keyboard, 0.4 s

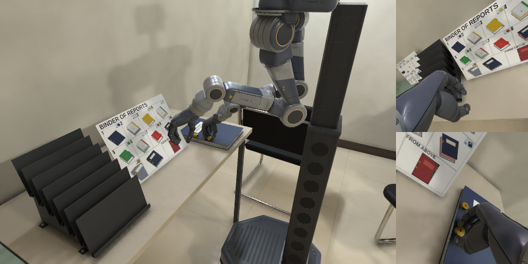R 55 697 1263, 0 100 0, -80 0 59, 19, tips 15 31 124, 21 65 124, 4 65 124, -13 64 121, -28 66 109. L -58 498 889, 0 100 0, 98 0 -19, 20, tips 15 -29 124, 21 -64 126, 4 -64 125, -12 -65 122, -28 -67 109. Base. Camera 739, 0 47 88, 100 1 0

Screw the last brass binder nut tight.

R> s1 e2 x17 thumb 2 10 -5 index -1 -7 -2 middle 0 -4 -1 L> x1
